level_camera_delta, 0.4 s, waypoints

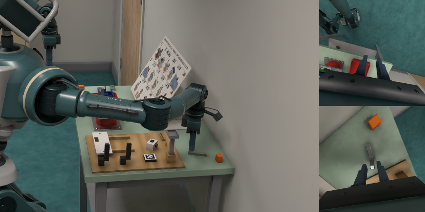R 181 899 1653, 1 100 0, -12 0 -99, 28. L -407 744 2018, -1 100 0, -27 0 96, 26. Base. Camera 930, 3 41 91, 100 -7 0

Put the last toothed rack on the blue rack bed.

R500512499500500500500 L500500500 B500500500
